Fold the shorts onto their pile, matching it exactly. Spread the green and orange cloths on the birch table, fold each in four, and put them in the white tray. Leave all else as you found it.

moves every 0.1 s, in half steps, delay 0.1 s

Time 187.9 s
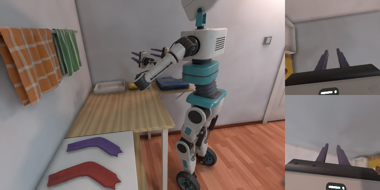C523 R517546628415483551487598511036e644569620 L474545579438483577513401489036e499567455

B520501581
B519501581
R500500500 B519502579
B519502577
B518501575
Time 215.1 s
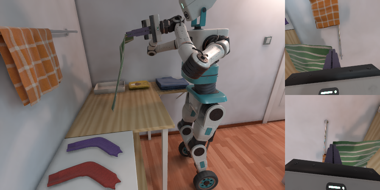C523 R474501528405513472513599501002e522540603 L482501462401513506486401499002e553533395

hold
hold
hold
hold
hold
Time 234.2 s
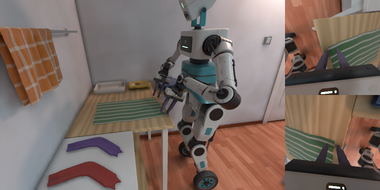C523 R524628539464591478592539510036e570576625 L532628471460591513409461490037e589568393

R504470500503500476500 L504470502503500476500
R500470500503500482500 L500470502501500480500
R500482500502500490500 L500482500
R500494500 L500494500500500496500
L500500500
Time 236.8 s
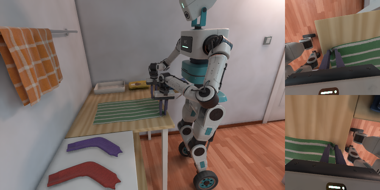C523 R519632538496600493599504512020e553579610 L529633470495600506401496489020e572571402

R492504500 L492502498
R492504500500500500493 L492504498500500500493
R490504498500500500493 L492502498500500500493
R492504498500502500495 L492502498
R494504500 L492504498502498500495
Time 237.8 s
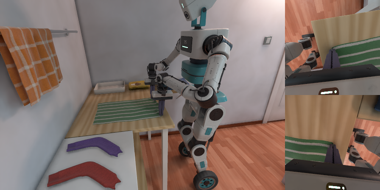C523 R516632538496600493599505511002e552579609 L526632470495600507401496489002e570571403

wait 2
R502478502498500500500 L496478498500500502500
R502454502498500502500 L494452498500500504500
R502442500498500504500 L494440500500500504500
R502440500498500504500e476476507 L496440500500500504500
R502440500e465460516 L496442500
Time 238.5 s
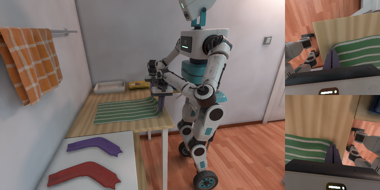C523 R517624538494599491599507511002e550577610 L525624470492599507401493489002e569569402

R502440500498498502500e459448518 L496440498502500502500
R500438500498498504500e461444518 L498440500502500504500e482474491
R500438500498500504500e463442516 L500440500500500506500e475460487
R500438500498500504500e465440514 L498438500498500506500e473454487
R500438500498500504500e468438511 L498438500500500504500e473448487
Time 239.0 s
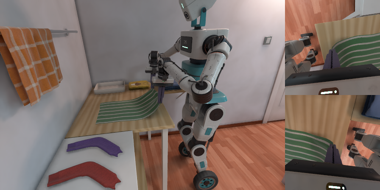C523 R517607538490599490599511511002e540563615 L525607470488599508401489488002e564561399

R500438500500500504500e470436511 L498438500500500504500e473440485
R500438500498500504500e474442507 L498438500500500506500e475434485
R500438500498500506500e478442507 L498438498500500506500e479440489
R500436500498500506500e480434507 L500436500500502504500e484442491
R498436500500500506500e482434505 L500436500500500504500e484442495
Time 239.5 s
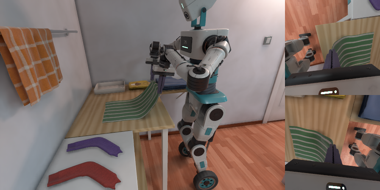C523 R517589538485598489598517511002e532546617 L524589470482598508402483489002e557545396

R498436500498500504500e486438503 L500436500500500506500e490442494
R500436500498500504500e490440502 L500436500500500506500e492442494
R500434500498500506500e492446500 L500436500500500506500e494440498
R498434500498500506500e494442500 L500434500500500506500e498440498
R498438498498500504500e498446500 L500438500500500504500e494450500
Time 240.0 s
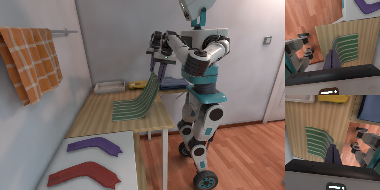C523 R517571538479597487597522511002e529529618 L524571470477597508403478489002e554529394

R500462500500500502500 L500464500500500502500
R498488500 L498490500
L498500500
hold
hold
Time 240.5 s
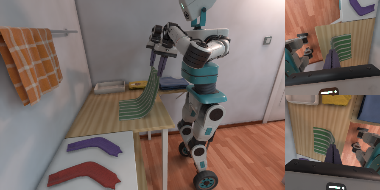C523 R516562538478597487597524511002e528521618 L524562470475597508404476489002e553522394

hold
hold
hold
hold
R496518500 L494516500
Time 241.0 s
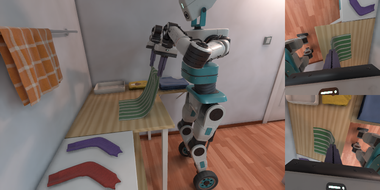C523 R516562538478597487597524511002e528522618 L524562470475597508404476489002e553522394

R490534498500500498500 L488534499500500498500
R482540499 L482540499
R478538499500500498500 L478538499500500498500
R476536499500500498500 L476536499500500498500
R472534499500500498500 L474534499500500498500
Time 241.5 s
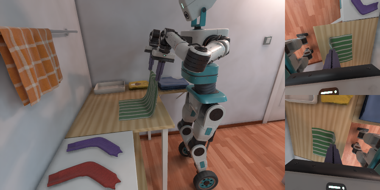C523 R513571538479597487597522511002e529526618 L520571469477597508403478489002e553527394

R464532500502498496500 L470532499500500496500
R460530500502498496500 L464530500500498494500
R456528498502498496500 L460530500500496494500
R454530498502498496500 L460528500500498494500
R454530496502500496500 L460530498500500496500
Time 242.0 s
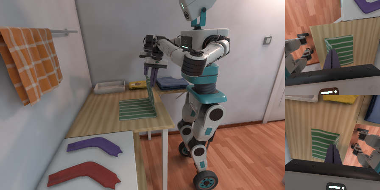C523 R503579538484598489598517512002e528531617 L511580469482598507402483487002e551531397

R458532496502500496500 L460532496500500498500
R460534496500500496500 L460532496500498498500
R460534496500500498500 L462534496500498496500
R460534496500500498500 L462536496500500496500
R462536496500500496500 L460536496502500498500
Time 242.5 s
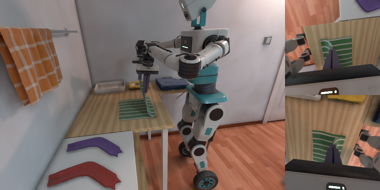C523 R491589536489599490598512513002e526535612 L500589468487599507402488487002e548535401

R462536496500500496500 L462534496502500498500
R462536496502500498500 L464536496500500496500
R464536498502500498500 L462536496500500496500
R464536498500500496500 L462536496
R464536496e491508476 L464536496500500498500
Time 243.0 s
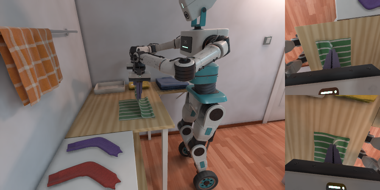C523 R480599535493599491599508513002e523538606 L489599467491599507401492487002e545539406

R464536496500500498500e489504472 L466536496500500496500
R464536496502500498500 L464536498
R464538496502500498500 L464538496500498498500
R464538496502500498500 L466538496
R466538498 L466538498500500498500
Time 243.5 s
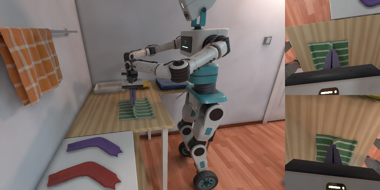C523 R470609534497600492599504514002e520541597 L479609466495600507401496486002e541542412

R466538498502500498500 L466538496498500498500
R468536497 L470536495498500498500
R480522497 L482522499
L494506500
hold
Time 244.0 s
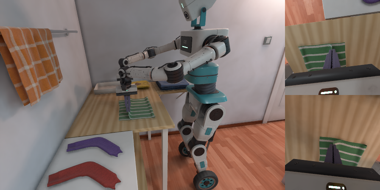C523 R462619533499600493599502514002e519544588 L472619465497600507401498486002e537545421

hold
R490510500 L490508498
R480518503500502500500 L480518497
R476524503500504502500 L474524497500502500500
R474526501 L474526497500504502500
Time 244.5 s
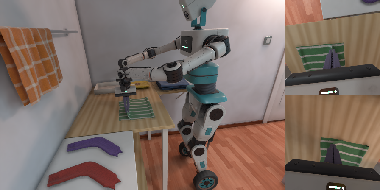C523 R460621534499600493599502513002e518545585 L469621464497600507401498487002e536546423

R474528499500502502500 L474528497
R474530497 L474530497
R478528499 L478526499
R482522499 L482522499
R490512498 L490512498
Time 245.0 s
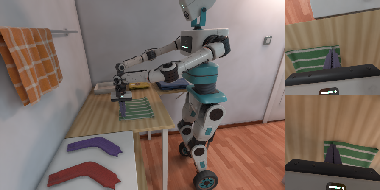C523 R453629533498600493599503512002e518547576 L462629464497600507401497488002e533548432

hold
L500500500
hold
R500500502500500500514 L500500500500500500514
hold
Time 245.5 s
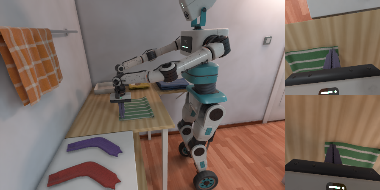C523 R451630533497600493599504512002e518547573 L461630464496600507401497488002e533548434

hold
hold
hold
hold
R500500500500500500518 L500500500500500500518
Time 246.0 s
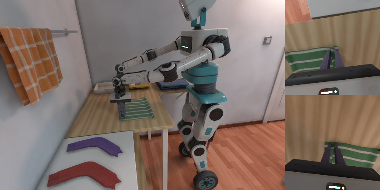C523 R451630533497600493599504512016e518547573 L461630464496600507401497488016e533548434

hold
hold
hold
R500500500500500500516 L500500500500500500516
hold
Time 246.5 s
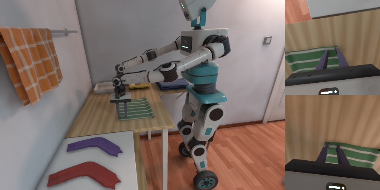C523 R451630533497600493599504512034e518547573 L461630464496600507401497488034e533548434

hold
hold
hold
R502480500 L502480500
R504462500 L504462500
R504462500 L504462500e499480480
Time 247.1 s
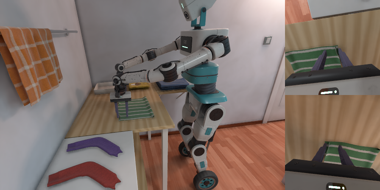C523 R452627533497600493599504512050e518547574 L461627464496600507401497488050e533548433

R506472500500502500497 L506474500500502500497e499482482
R506484500500512500497 L504484500498512502500
R508494498498522500500 L506492500496522502500
R510498496496526502500 L506498502494526504500
R512498493498526502500e503496524 L506498500494526504500
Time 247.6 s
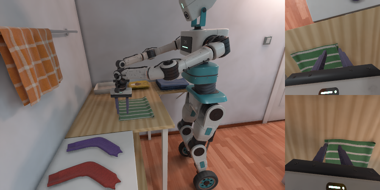C523 R454622533495600492600505500047e518545580 L463622464495600505400495500047e533544428

R518498489498526500500e503498518 L508498500496526504500
R519498485498528502500e505504518 L508498500496526504500
R521498483498528502500 L508500500494526504500
R523498483498526502500 L508498500494526504500
R525498479496526502500 L508498500496526504500
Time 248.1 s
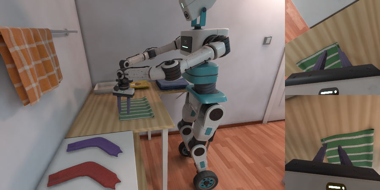C523 R459621529491599492596507474047e519545586 L465621464491600502404491525047e535544425

R529498477496526502500 L508498500496526502500
R531498473498526500500 L510500500494526502500
R535500470498526500497 L510498500494526504497
R539500468498526502500 L510498500496526504500
R538498466498526502500 L512498499496526504500
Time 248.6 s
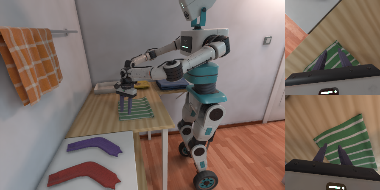C523 R467621522487599493586508450047e520548588 L467621464487599499414489550047e536543421

R540500462498526500500 L512500501496526504500
R544500460498526500500 L512500499494526504500
R546500460498528502500 L512500501494526504500
R548498458498528502500e499508480 L512498501496526504500
R552500454498526502500e499508474 L512498499496526502500
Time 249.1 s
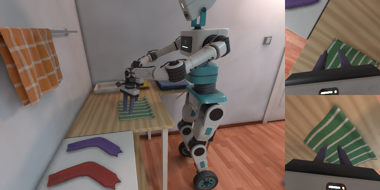C523 R480621511483598495570508429044e521551585 L470620464482598499430488570044e539543416

R554500451498526502500 L514500499494526502500
R558500449498526502500 L514500499494526504500
R560498447496526500500 L514498501496526504500
R562500445496526500500 L516498501496526504500
R563500443498526502497 L516500501496526504497
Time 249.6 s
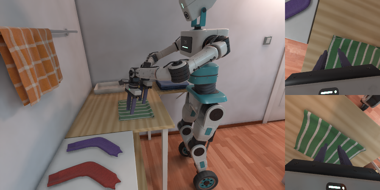C523 R495620498480598497550507414044e521555575 L474620464478598499450490586044e541543412

R565500439498528502500 L516500501496526504500
R563500443498526502500e513508437 L516500501496524502500e507490486
R538500466e498484462 L510500502496516502500
R512500489500504500500e483462489
Re478454499
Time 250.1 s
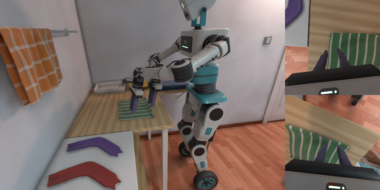C523 R510620485478597500532507406041e524557560 L478620464475597500469492595041e543541408

Re480452499
R521500481498508500500e493470476 L506500500500508500500
R554498451498520500500e513498443 L512500501496518502500
R573500435498524502500e528514421 L518500501494524504500
R577500430498526502500e536514416 L520498501496526504500
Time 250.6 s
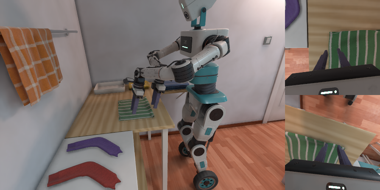C523 R518620478478597501522506403041e521549554 L480620465473596500478493597041e544541407

R554500451498518502500 L514500501498518502500
R521498481 L504500500498508502500
L500502500
hold
hold
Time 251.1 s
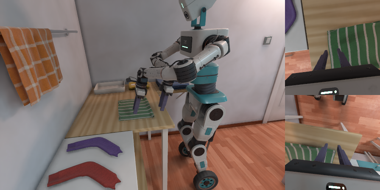C523 R527620470476597503512506401041e527551541 L482620465471596501489495599041e546540405

hold
B503500500
B513500500
B528500500
R496504500500502498500 B540500500
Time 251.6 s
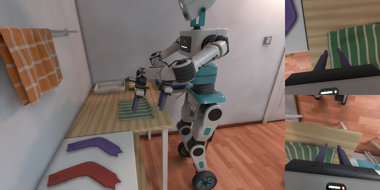C523 R524620469476597503512505401041e525551541 L479619464471596502489495599041e544540404

B544500500
B538500500
B524500500
L504496502500500500500
hold
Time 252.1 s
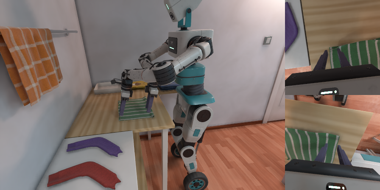C523 R504621468478597503511505401041e505551539 L459620462472596502489495599041e524540403

L502496500
hold
hold
hold
hold
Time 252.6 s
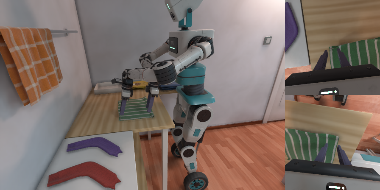C523 R505620468477597503511505401041e505551539 L460620463472596502489495599041e524540403

R498500502 L498500502 B500500501
R496500506500502500500 L496500508500502500500 B500500504
R496500508 L497500514500504500500 B500500509
R496500508500504500500 L495500514 B500500514
R494500508 L495500514500502500500 B500500516
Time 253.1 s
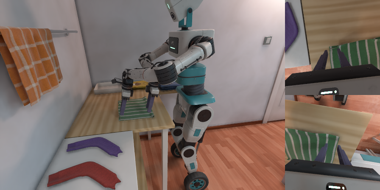C523 R505620468477597502512505401041e505551539 L461620462472596501488495599041e525541403

R494500510500504500500 L495500514500504500500 B500500516
R494500510500504500500 L493500516500504500500 B500500514
R494500510500504500500 L493500518500504500500 B500500510
R494500510 L493500516500504500500
R494500510500502500500 L493500514
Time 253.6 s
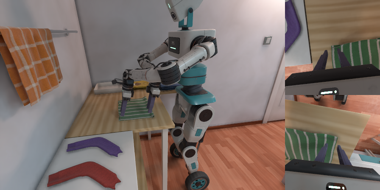C523 R506620466477597502513505401041e502551537 L461620460472596501487495599041e528541403

R494500510500504500500 L495500514500502500500
L498500508500502500500
hold
L500500500
hold
hold
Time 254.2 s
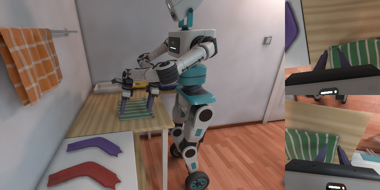C523 R505620468477597503511505401041e501551538 L460620463472596501488495599041e527541405

R500508494 L500510498
R499516488 L500518496
R497524486 L500524496
R499526486498500500500 L500526498
R500528492 L500528498
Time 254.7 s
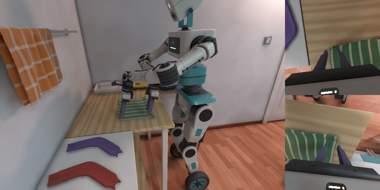C523 R505624465477597503511505401041e503553537 L460624462472596501488495599041e527543405

R500528496 L500528500498500500500
R500526498 L500526500
R500522500 L500522500
R500516500 L500518498
R500512500 L500512500
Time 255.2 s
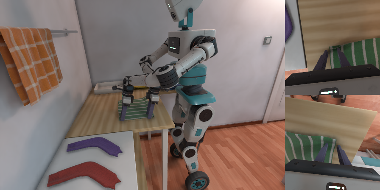C523 R505631464477597502511505401041e505556536 L460631462472596501488496599041e527546407

hold
hold
hold
R500504504500498498494 L500504502502500500494
R500504506502498498488 L500504506502500500488
R498504508502500500500 L500504506
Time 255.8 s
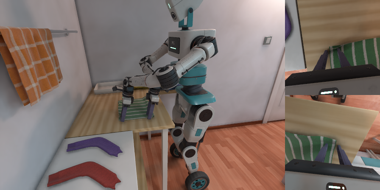C523 R505632464477597501511504401042e505557536 L460632462472596501488495599041e527547407

R498504510502500500481 L500504508502500500488
R499504512504500500500 L500504506
R498504510504500500490 L500504506502500500493
R498504508504500500500 L500504508
R498504510504500500494 L500504508502500500496
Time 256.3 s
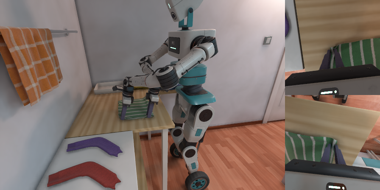C523 R505632466477597503512506401018e505557537 L460632464471596503488493599016e527547407

R500504510 L500504508
R500504508502500500494 L500504506502500498494
R500504506502502500494 L500504506502500498494
R500504506 L498504504500500500495
R500504506 L498504504500500500495
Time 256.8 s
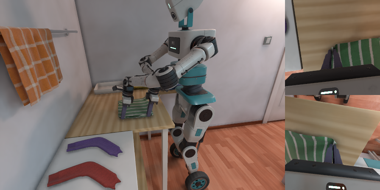C523 R504632468477597505511508401004e505557537 L460632465472596504488492599010e527548408

R500504506
L500504502
hold
hold
R500490502 L500490502
R500476504502500500500 L500476502502500500500
